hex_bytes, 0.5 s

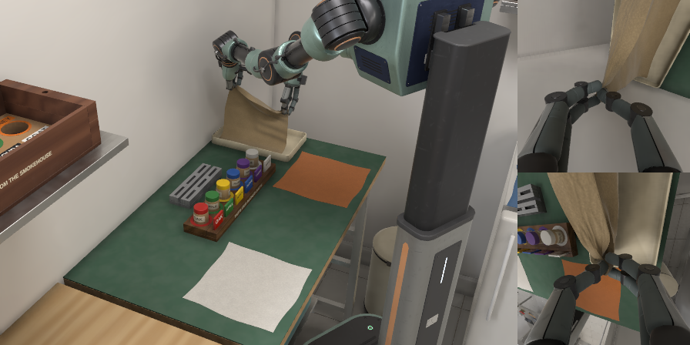R 108 960 1900, -21 93 -29, 39 36 85, 0, tips 0 -1 144, 12 10 146, -12 12 144. L -67 892 1958, 8 82 57, -32 56 -76, 0, tips 0 -1 143, 12 -10 145, -12 -11 145. Base. Camera 1106, 1 54 84, 100 -2 0

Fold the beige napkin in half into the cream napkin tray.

7FB7FD7FD800800800FFF8008008008008008008008008008027FC7FD800800800FFF800800800800800800800800800800800800
